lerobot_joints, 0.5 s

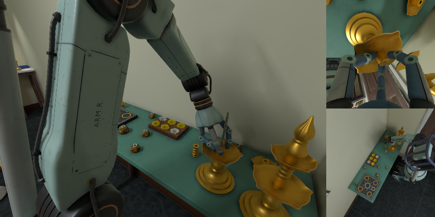R joints 3 1 118 -35 58 116, 350 -141 146, -6 -49 -87, -11 -86 50, 29, tips 0 -20 144, 21 15 147, -18 13 147. Torso joints 153. Base. Camera -81 -229 489, 72 55 -44, 61 -80 0
{"j1.pos": 2.7, "j2.pos": 0.6, "j3.pos": 118.1, "j4.pos": -35.0, "j5.pos": 57.9, "j6.pos": 115.8, "grip.pos": 20, "thumb_x.pos": 0.0, "thumb_y.pos": -19.8, "thumb_z.pos": 143.9, "index_x.pos": 20.9, "index_y.pos": 14.6, "index_z.pos": 147.0, "middle_x.pos": -18.0, "middle_y.pos": 13.1, "middle_z.pos": 146.7, "t1.pos": 152.8, "forward.pos": 0.0, "left.pos": 0.0, "turn_left.pos": 0.0}

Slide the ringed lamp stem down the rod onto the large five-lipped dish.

{"j1.pos": -0.7, "j2.pos": -2.4, "j3.pos": 113.6, "j4.pos": -31.4, "j5.pos": 65.3, "j6.pos": 114.0, "grip.pos": 29, "thumb_x.pos": 0.0, "thumb_y.pos": -28.9, "thumb_z.pos": 146.7, "index_x.pos": 24.0, "index_y.pos": 14.2, "index_z.pos": 147.0, "middle_x.pos": -24.1, "middle_y.pos": 14.4, "middle_z.pos": 146.4, "t1.pos": 152.8, "forward.pos": 0.0, "left.pos": 0.0, "turn_left.pos": 0.0}
